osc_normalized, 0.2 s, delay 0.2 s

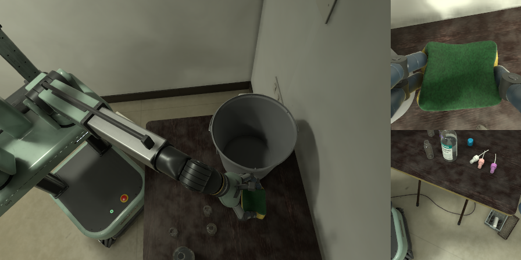R 649 -264 334, 26 72 -64, 95 -32 2, 126, tips 0 -75 146, 12 74 147, -12 74 147. L 817 334 265, 51 37 -78, 53 -84 -5, 64, tips 0 43 146, 12 -36 147, -12 -38 147. Camera 862 130 1066, -36 30 -89, 75 66 -8

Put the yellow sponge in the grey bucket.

[0.000, 0.000, 0.000, 0.000, 0.000, 0.000, -1.00, 0.000, 0.000, 0.000, 0.000, 0.000, 0.000, 0.000, 0.000, 0.000, -0.175, 0.208, 0.107, -0.030, 0.015, -0.013, 0.20, 0.000, 0.000, 0.000, 0.000, 0.000, 0.000, 0.000, 0.000, 0.000]
